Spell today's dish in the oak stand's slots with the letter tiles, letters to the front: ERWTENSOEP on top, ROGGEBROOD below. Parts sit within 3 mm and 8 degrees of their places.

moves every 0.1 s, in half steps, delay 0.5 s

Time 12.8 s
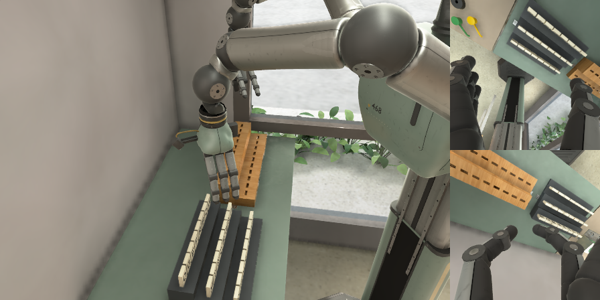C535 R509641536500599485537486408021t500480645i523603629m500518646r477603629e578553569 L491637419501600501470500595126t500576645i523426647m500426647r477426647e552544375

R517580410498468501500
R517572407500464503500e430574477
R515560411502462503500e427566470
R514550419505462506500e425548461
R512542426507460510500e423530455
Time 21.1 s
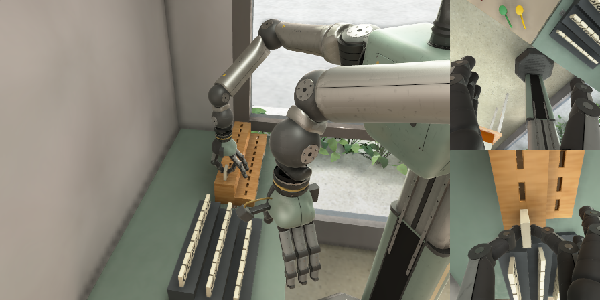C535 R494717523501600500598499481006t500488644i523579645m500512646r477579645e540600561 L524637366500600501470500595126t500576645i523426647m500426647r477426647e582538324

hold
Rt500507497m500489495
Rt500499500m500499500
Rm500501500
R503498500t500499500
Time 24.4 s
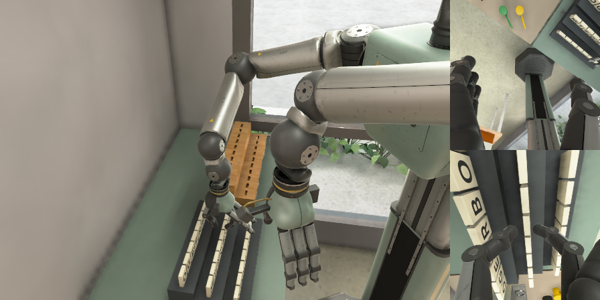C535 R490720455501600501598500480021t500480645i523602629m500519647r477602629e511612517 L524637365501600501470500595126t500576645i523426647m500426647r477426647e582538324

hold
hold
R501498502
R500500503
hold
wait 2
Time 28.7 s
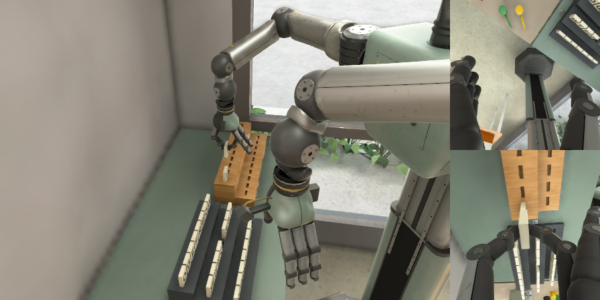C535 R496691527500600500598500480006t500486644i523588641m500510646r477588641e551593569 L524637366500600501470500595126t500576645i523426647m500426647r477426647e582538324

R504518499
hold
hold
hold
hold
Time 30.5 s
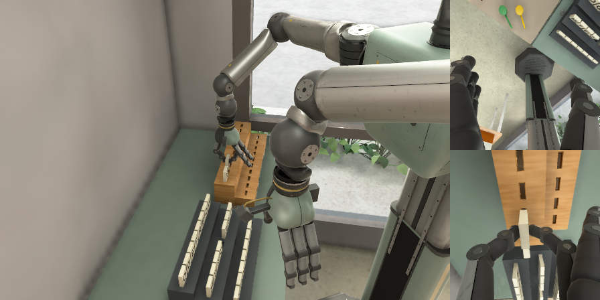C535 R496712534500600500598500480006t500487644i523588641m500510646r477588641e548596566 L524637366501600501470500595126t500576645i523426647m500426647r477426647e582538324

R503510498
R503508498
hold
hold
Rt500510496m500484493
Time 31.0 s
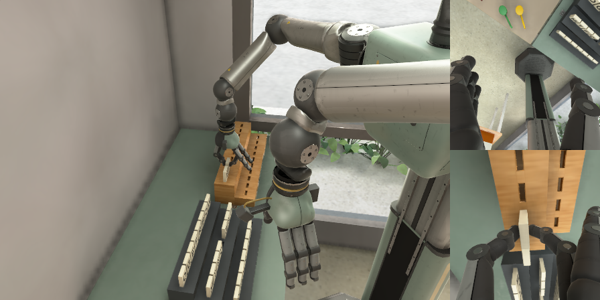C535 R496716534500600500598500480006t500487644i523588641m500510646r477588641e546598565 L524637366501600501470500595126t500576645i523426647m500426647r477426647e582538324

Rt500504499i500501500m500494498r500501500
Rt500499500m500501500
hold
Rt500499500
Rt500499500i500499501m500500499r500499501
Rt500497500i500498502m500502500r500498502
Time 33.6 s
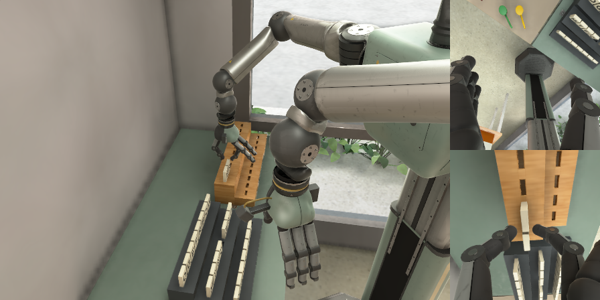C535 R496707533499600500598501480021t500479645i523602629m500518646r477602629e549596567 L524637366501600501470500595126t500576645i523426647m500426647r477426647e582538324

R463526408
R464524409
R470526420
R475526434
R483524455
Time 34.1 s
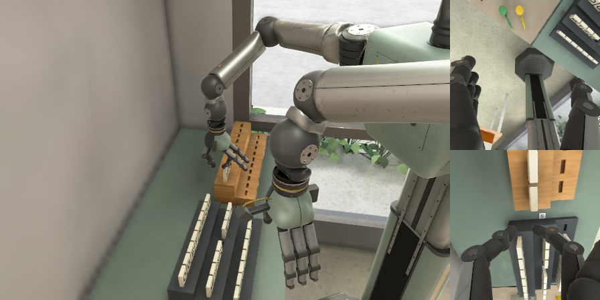C535 R488704516500600500598500480021t500479645i523602629m500518646r477602629e537597559 L524637366501600501470500595126t500576645i523426647m500426647r477426647e582538324

R492520476
R498512491
hold
hold
hold
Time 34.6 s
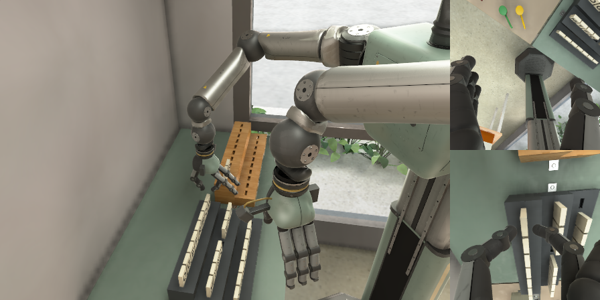C535 R479712493500600500598500480021t500479645i523602629m500518646r477602629e521603541 L524637366500600501470500595126t500576645i523426647m500426647r477426647e582538324

R503512500
R503526500t500501500m500499500
R503532500t500504500m500496500
R503530500
R504522499t500504500m500496500
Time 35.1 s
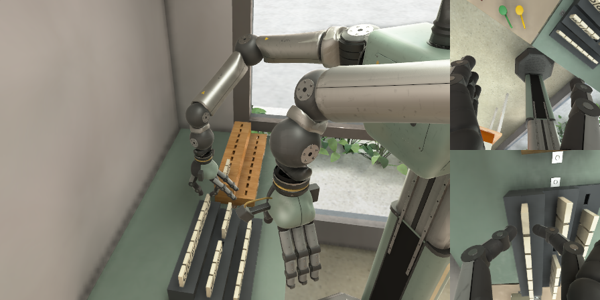C535 R477715490500600500598500480021t500479645i523602629m500518646r477602629e519605538 L524637366500600501470500595126t500576645i523426647m500426647r477426647e582538324

R504512499t500504500m500496500 L504498499
R502502499t500504500m500496500
Rt500504500m500496500
Rt500502500m500501500
R503496500t500504498i500499502m500492497r500499502
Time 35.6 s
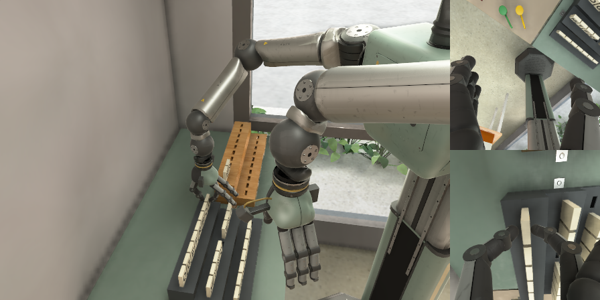C535 R477723490500600500598500480015t500482645i523602629m500515646r477602629e518608536 L524637366501600501470500595126t500576645i523426647m500426647r477426647e582538324

R503484500t500509496i500496504m500484493r500496504
R502468499t500513494i500494505m500477489r500494505
R502442499i500494505m500479490r500494505e497466510
R503420500t500514494i500494505r500494505e503462518
R505410504i500494505r500494505e510464523
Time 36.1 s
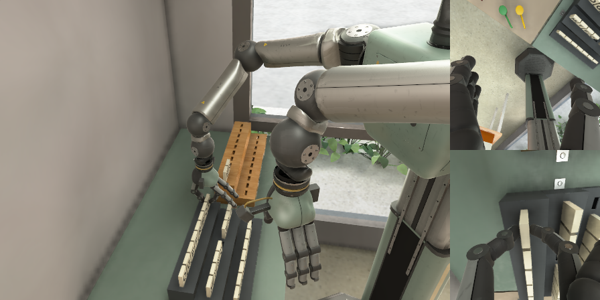C535 R477724490500600500598500480010t500486645i523602629m500513647r477602629e518609535 L524637366500600501470500595126t500576645i523426647m500426647r477426647e582538324

R509412516i500493505r500493505e512462526
R516424538e526464541
R527440562e541470554
R534458582i500496503r500496503
R539472595i500495503r500495503
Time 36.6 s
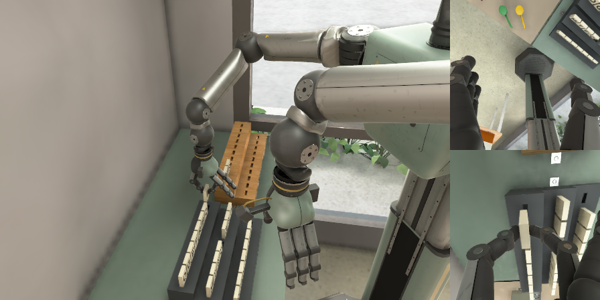C535 R477710490500600500598500480006t500487644i523596635m500511646r477596635e519603539 L524637366501600501470500595126t500576645i523426647m500426647r477426647e582538324

R542480599
R543484600i500499500r500499500
R542484599i500499500r500499500
R541488597i500498501r500498501
R539500591i500496502r500496502
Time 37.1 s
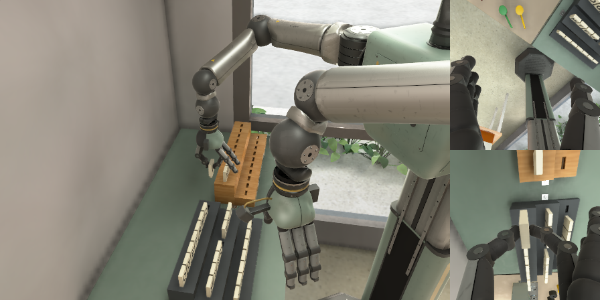C535 R483693506500600500598500480006t500487644i523589640m500511646r477589640e529594553 L524637366501600501470499595126t500576645i523426647m500426647r477426647e582538324

R535516579
R526536558
R517554535i500498501r500498501
R509572516
R504574502
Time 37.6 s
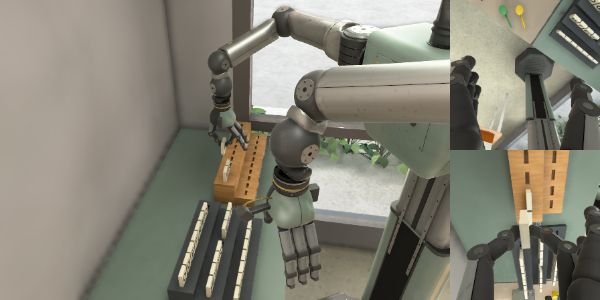C535 R494690534500600500598500480006t500487644i523584643m500511646r477584643e551592568 L524637366501600501470500595126t500576645i523426647m500426647r477426647e582538324

R503560498
R503538498
R504516499
hold
hold
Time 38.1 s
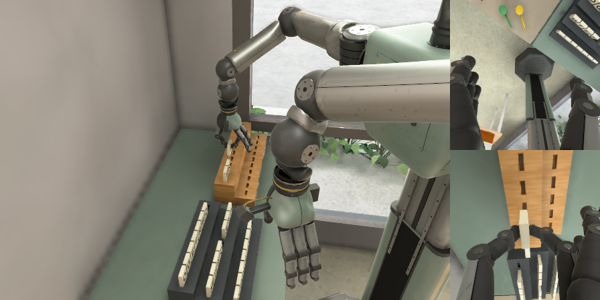C535 R499705545500600500598500480006t500487644i523580644m500511646r477580644e557593571 L524637366501600501470500595126t500576645i523426647m500426647r477426647e582538324

R502498499
hold
R503506498
R503512498
R503514498
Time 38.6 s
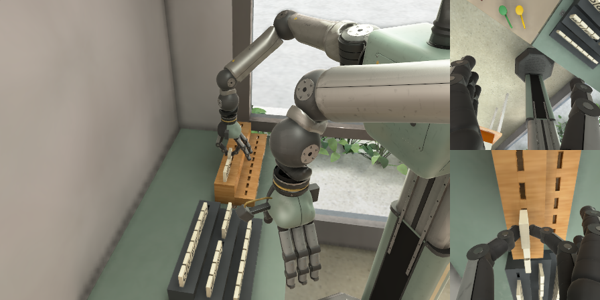C535 R499712545500600500598500480006t500487644i523580644m500511646r477580644e553595569 L524637366500600501470500595126t500576645i523426647m500426647r477426647e582538324

R502512499
R503512500
R503512498
R503510498
R502506499
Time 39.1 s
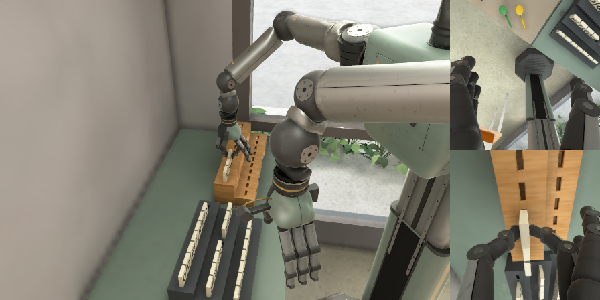C535 R499714545500600500598500480006t500487644i523580644m500511646r477580644e553596569 L524637366501600501470500595126t500576645i523426647m500426647r477426647e582538324

R502502499
hold
hold
Rt500507498m500489496
Rt500501500m500499500
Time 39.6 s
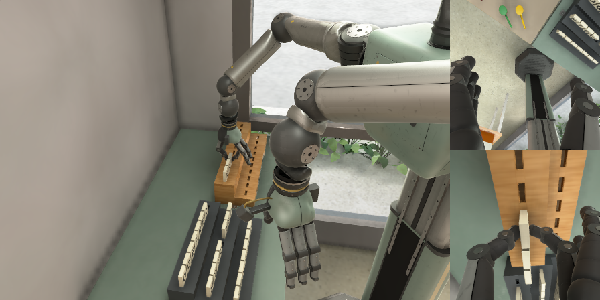C535 R499718545500600500598500480006t500487644i523580644m500511646r477580644e551597568 L524637366501600501470500595126t500576645i523426647m500426647r477426647e582538324

Rt500499500m500501500
hold
Rt500499500m500500499
Rt500499500m500501500
Rt500495500m500504500
Rt500495500m500505500
Ri500501499m500504500r500501499
Rt500498500i500512493r500512493
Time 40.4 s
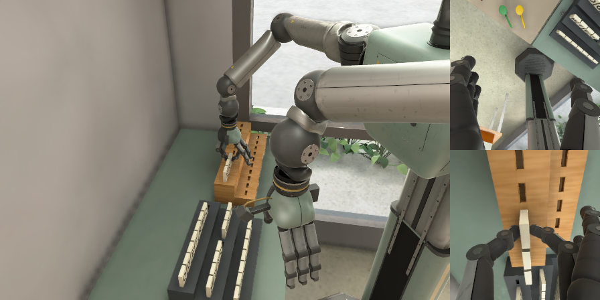C535 R498718545500600500598500480009t500486645i523580644m500513646r477580644e550597568 L524637366501600501470500595126t500576645i523426647m500426647r477426647e582538324

Ri500514492r500514492
Ri500513492r500513492
R503496500i500511492r500511492
Ri500508493r500508493
Ri500507494r500507494
hold
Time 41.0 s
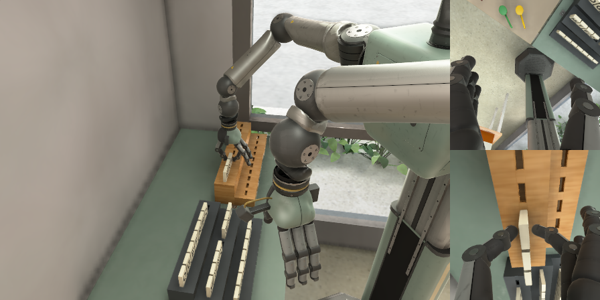C535 R499718545500600500598500480019t500481645i523582643m500517646r477582643e550597568 L524637366501600501470500595126t500576645i523426647m500426647r477426647e582538324

R503490498m500501500
R502476499t500499500i500502499r500502499
R502456496
R502438493
R500434480
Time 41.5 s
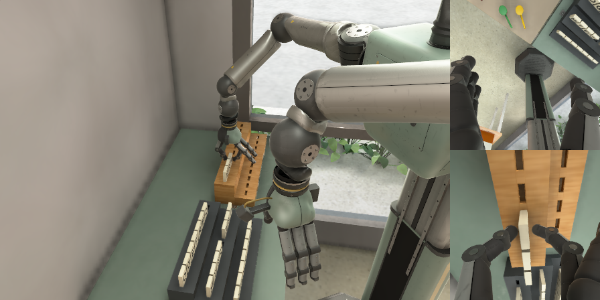C535 R499718545500600500598500480020t500480645i523599632m500518646r477599632e551597568 L524637366501600501470500595126t500576645i523426647m500426647r477426647e582538324

R497442460
R492464433i500502498r500502498
R489486408e445504474
R488502394e431506462
R487510390e425506454
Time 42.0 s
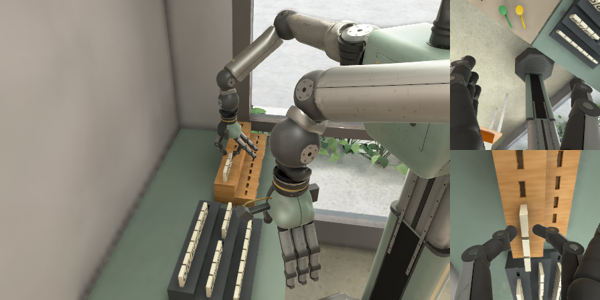C535 R499710545499600500598501480021t500480645i523602630m500518646r477602630e554595570 L524637366501600501470500595126t500576645i523426647m500426647r477426647e582538324

R492516393e425512447
R491516392e428520441
R491516392e429520436
R491516392
R488514391
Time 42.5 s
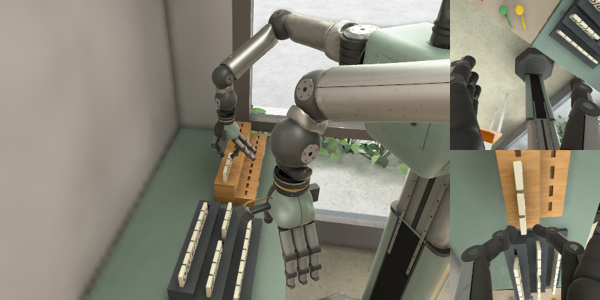C535 R496702525500600500598500480021t500480645i523601631m500518646r477601631e546594566 L524637366501600501470500595126t500576645i523426647m500426647r477426647e582538324

R488514391
R489516393
R491516392
R491516392e454518402
R490514394
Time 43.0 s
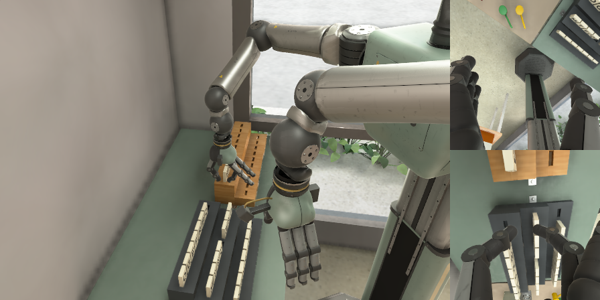C535 R493707496500600500598500480021t500480645i523601631m500518646r477601631e527599550 L524637366501600501470500595126t500576645i523426647m500426647r477426647e582538324

R489514393
R488516391
R488516394
R489516393500500503500
R490518397
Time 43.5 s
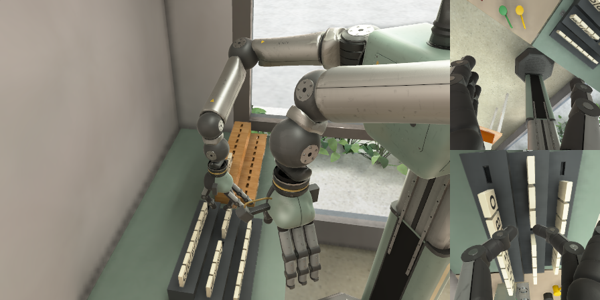C535 R490711469501600500598499480021t500480645i523601631m500518646r477601631e513605526 L524637366501600501470500595126t500576645i523426647m500426647r477426647e582538324

R491520409
R495522434
R497522460
R500516483
R501506494
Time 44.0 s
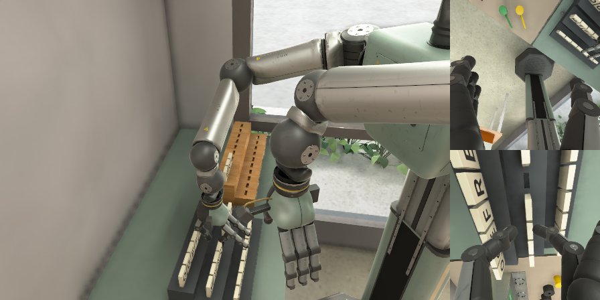C535 R486716439501600500598499480021t500480645i523601631m500518646r477601631e507611498 L524637365500600501470500595126t500576645i523426647m500426647r477426647e582538324

hold
hold
hold
R501498502
hold
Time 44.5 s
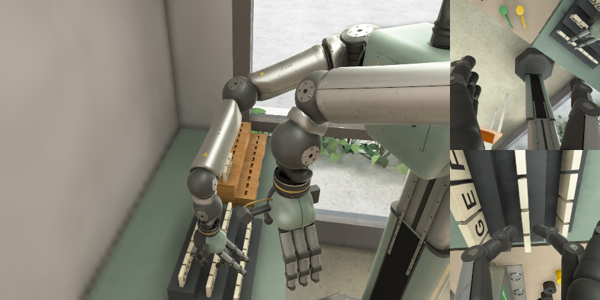C535 R484722420500600500598500480021t500480645i523601631m500518646r477601631e509616480 L524637365500600501470499595126t500576645i523426647m500426647r477426647e582537324

R501498504
R502498506
hold
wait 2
R503514500
R506528501t500501500i500502498m500499500r500502498
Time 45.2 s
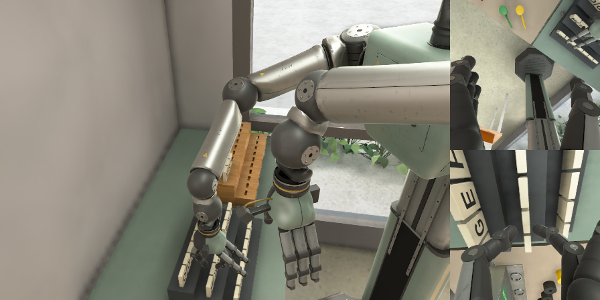C535 R484723420500600500598500480021t500480645i523601631m500518646r477601631e509616480 L524637365500600501470499595126t500576645i523426647m500426647r477426647e582538324

R506534501t500504500m500496500
R503532500
R502522503t500504500m500496500
R502512503t500504500m500496500
Rt500504500m500496500
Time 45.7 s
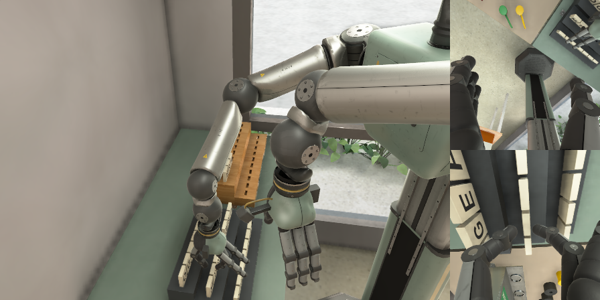C535 R484724420500600500598500480021t500480645i523601631m500518646r477601631e509616480 L524637365500600501470499595126t500576645i523426647m500426647r477426647e582538324

Rt500504500m500496500
R501498502t500499500m500501500
R501496502t500505498i500501499m500492497r500501499
R501486502t500510496i500498502m500484493r500498502
R501468502t500514494i500495504m500478490r500495504
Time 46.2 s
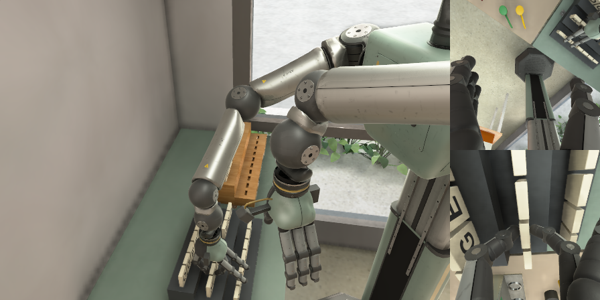C535 R484731420500600500598500480012t500484645i523600631m500513646r477600631e511621478 L524637365500600501470499595126t500576645i523426647m500426647r477426647e582538324

R501442502i500493505m500480490r500493505e486464511
R502422503t500514494i500493505m500480490r500493505
R502408503i500493505r500493505
R503408510i500493504r500493504
R504418529i500493504r500493504
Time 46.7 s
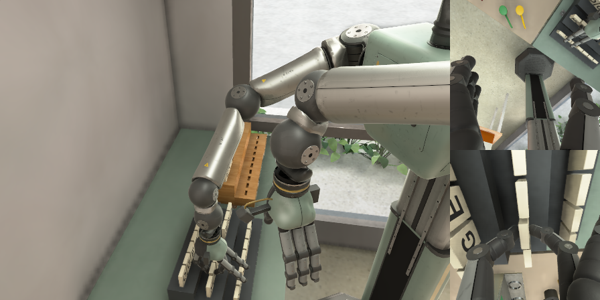C535 R484730420500600500598500480007t500486644i523599633m500511646r477599633e510620478 L524637365500600501470499595126t500576645i523426647m500426647r477426647e582538324

R507436552e489450556
R512454579i500494503r500494503e494450575
R515468599i500494503r500494503e501468587
R517480605e511480597
R516486608i500495502r500495502
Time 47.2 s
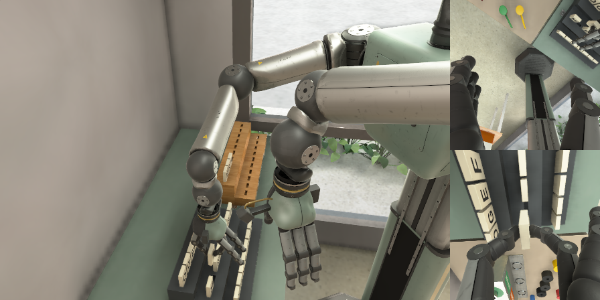C535 R484708422500600500598500480006t500487644i523588640m500511646r477588640e506608485 L524637365500600501470499595126t500576645i523426647m500426647r477426647e582538324

R516488608
R515488606
R515488606
R516490604
R516488608
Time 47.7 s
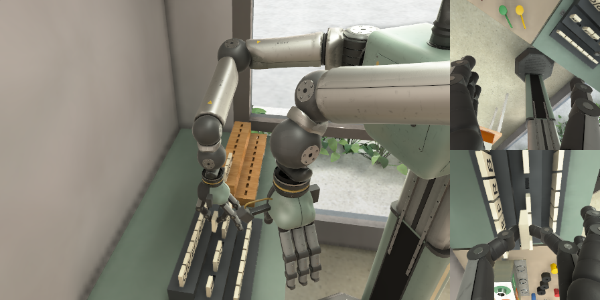C535 R487698443499600500598501480006t500487644i523581644m500511646r477581644e506598507 L524637365501600501470499595126t500576645i523426647m500426647r477426647e582538324

R516488608e553486580
R517488605e554484572
R517488605500500497500
R516488604
R517488605
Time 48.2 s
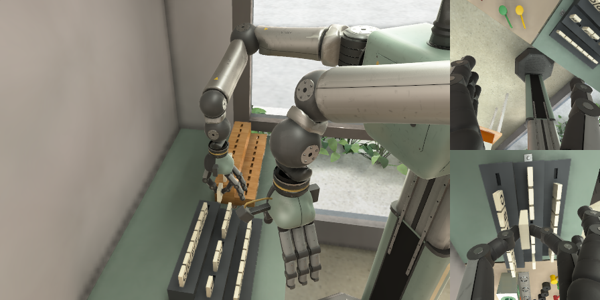C535 R491695475499600500598501480006t500487644i523577645m500511646r477577645e516595534 L524637365501600501470499595126t500576645i523426647m500426647r477426647e582538324

R516488604
R515486606
R517486605
R517488602
R514490602
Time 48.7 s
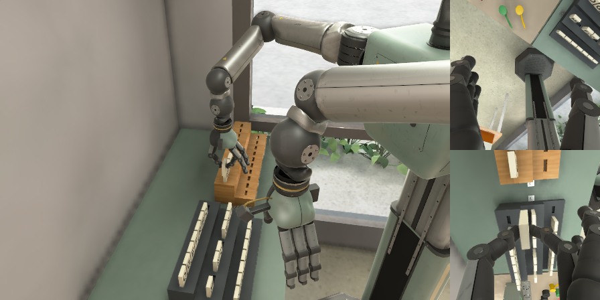C535 R494693501500600500598500480006t500487644i523577645m500511646r477577645e533592556 L524637366501600501470500595126t500576645i523426647m500426647r477426647e582538324

R514492602
R515504596
R514520585
R512542559
R509558536
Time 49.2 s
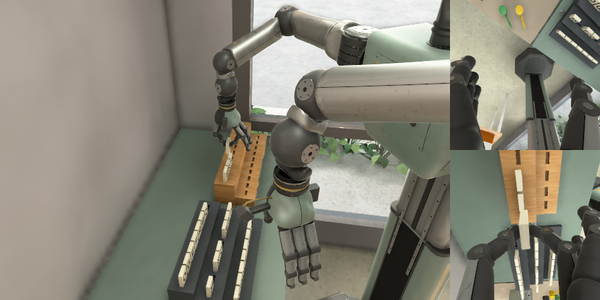C535 R498690533500600500598500480006t500487644i523577645m500511646r477577645e553592570 L524637366500600501470500595126t500576645i523426647m500426647r477426647e582538324

R505570514
R502574503
R502560499
R504538499
R504516499
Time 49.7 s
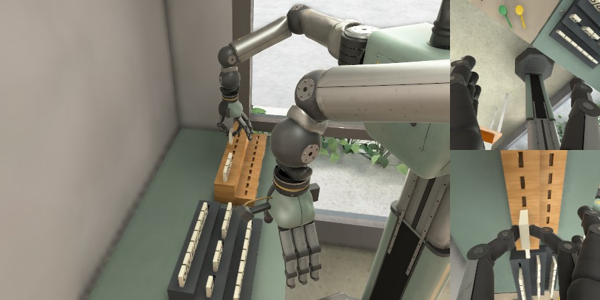C535 R501695555500600500598500480006t500487644i523577645m500511646r477577645e564592574 L524637366500600501470500595126t500576645i523426647m500426647r477426647e582538324

hold
hold
hold
hold
hold
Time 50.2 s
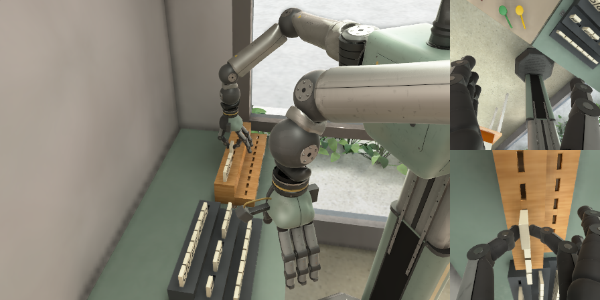C535 R501712557500600500598500480006t500487644i523577645m500511646r477577645e558594572 L524637366501600501470500595126t500576645i523426647m500426647r477426647e582538324

R502498496
R504496495
hold
hold
hold
R502506499
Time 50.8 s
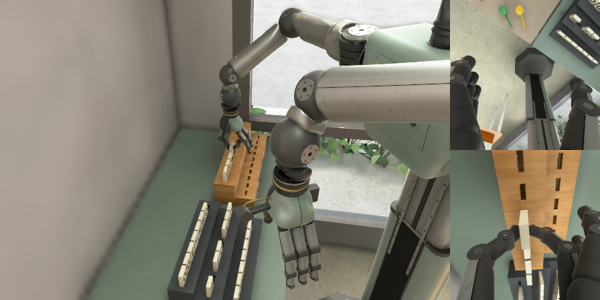C535 R501712557500600500598500480006t500487644i523577645m500511646r477577645e558594572 L524637366501600501470500595126t500576645i523426647m500426647r477426647e582538324

R502514499
R502516499
R502512499
R503512498
R503512498
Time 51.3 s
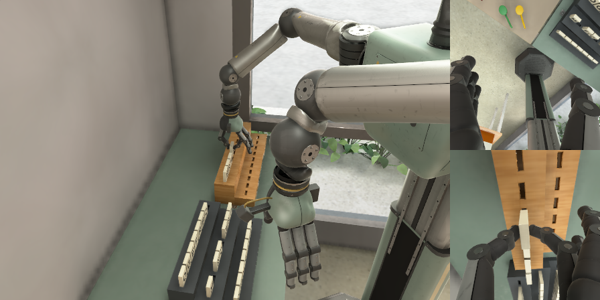C535 R501712556500600500598500480006t500487644i523577645m500511646r477577645e558594572 L524637366501600501470500595126t500576645i523426647m500426647r477426647e582538324

R504510499
R502506499
R502502499
hold
hold
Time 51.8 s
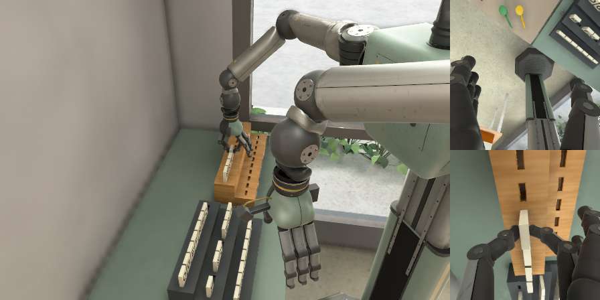C535 R500716556500600500598500480006t500487644i523577645m500511646r477577645e556595571 L524637366501600501470500595126t500576645i523426647m500426647r477426647e582538324

hold
hold
R503498500
hold
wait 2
Rt500507497m500490496
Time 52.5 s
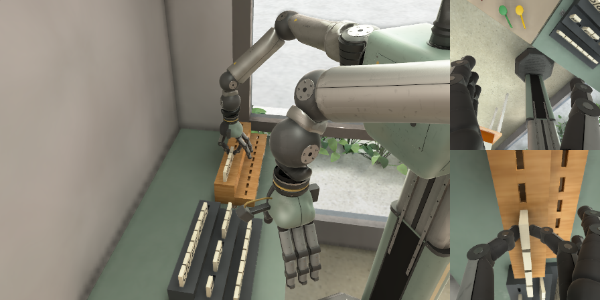C535 R501718556500600500598500480006t500487644i523577645m500511646r477577645e554596570 L524637366501600501470500595126t500576645i523426647m500426647r477426647e582538324

Rt500499500m500499500
Rm500501500
Rt500499500
Rt500499500m500500499
Rt500499500m500501500
Rt500496500m500504500
Rt500495500m500505500
Rt500497500i500503499m500503500r500503499
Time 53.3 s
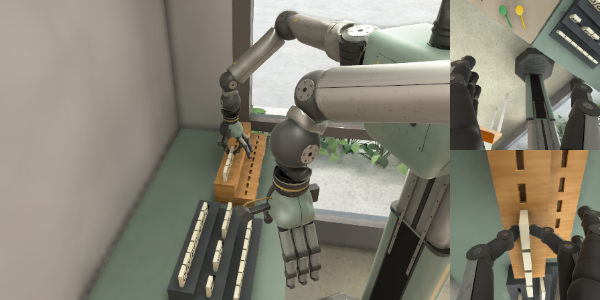C535 R501718556500600500598500480010t500485645i523577645m500513646r477577645e555596570 L524637366501600501470500595126t500576645i523426647m500426647r477426647e582538324

Rt500498500i500512494m500502500r500512494
Ri500514492r500514492
Rt500499500i500514492r500514492
Ri500513491m500501500r500513491
Ri500510492r500510492
